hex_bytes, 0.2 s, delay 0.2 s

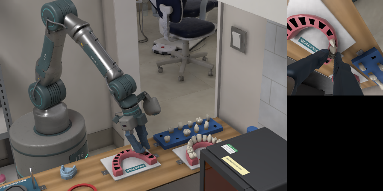R -36 918 1367, 28 95 -12, 56 -6 83, 19. Camera 958, -2 46 89, 100 4 0

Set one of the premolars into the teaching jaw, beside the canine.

7FF8068058008008009DD
